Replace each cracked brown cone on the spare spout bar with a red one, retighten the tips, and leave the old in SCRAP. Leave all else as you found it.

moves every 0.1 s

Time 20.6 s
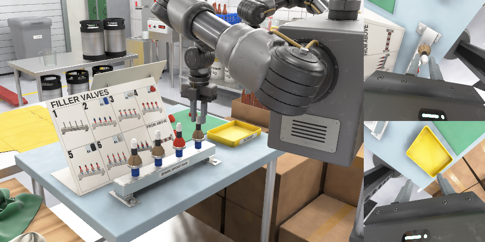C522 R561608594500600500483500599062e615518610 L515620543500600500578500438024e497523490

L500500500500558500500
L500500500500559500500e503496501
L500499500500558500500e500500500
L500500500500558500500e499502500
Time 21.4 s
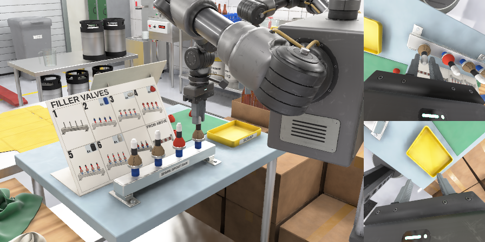C522 R561608594500600500483500599062e615518610 L514620543500600500438500421024e499521490

L500500499500558500500e500499500
L500500500500558500500e500500500
L499499500500559500500e499501500
L500500500500558500500e500500500
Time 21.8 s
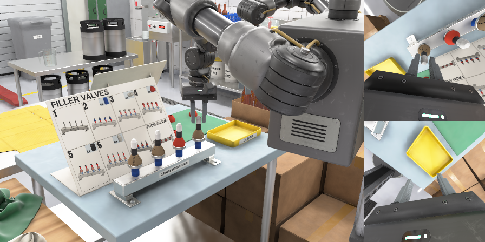C522 R561608594500600500483500599062e615518610 L514620543500600500400500504025e498520490

L500500500500558500500e501499500
L500500500500558500500e500501500
L500500499499558500500e500500500
L500500499499558499500e500499500
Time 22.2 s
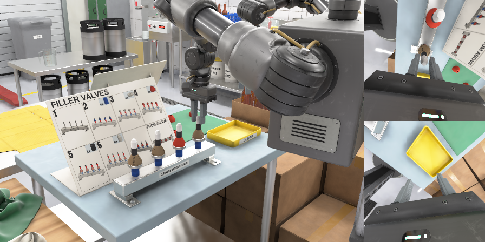C522 R561608594500600500483500599062e615518610 L514620543500600499435500576024e499520490

L500500500500551499485e498503500
L500500500500512500500
L500500500500469500500
L500499500500446500500
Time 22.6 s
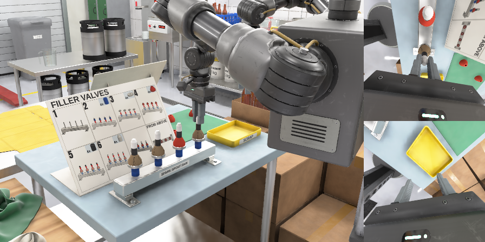C522 R561608594500600500483500599062e615518610 L515620543500600499436501577016e497523490

L500499500500441500500
L500499500500441500500
L500499500500442501504
L499499500500442501500e497508500
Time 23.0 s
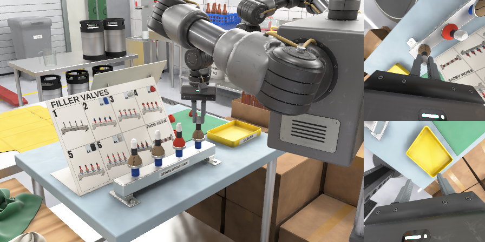C522 R560608594500600500483500599062e615518610 L515620543500600499400500503016e494529490

L499499500500441500500
L499499500500442500500e499502500
L499499500500442501500e500497499
L499499500500442501500e501497500
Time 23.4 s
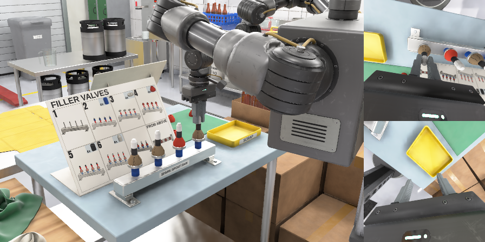C522 R561608594500600500483500599062e615518610 L515620543500600500431500428016e493531490

L499499500500441501500e501498500
L499499500500442501500e501498500
L499499500500443501500e501498500
L499499500500442501500e500500500
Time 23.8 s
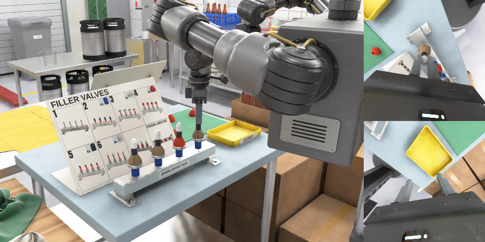C522 R561608594500600500483500599062e615518610 L515620543500600500506500400016e493530489

L499499500500442501500e500500500
L499499500500442500500e502497501
L499499500500441500500e501498500
L499499499500442500500e501497500
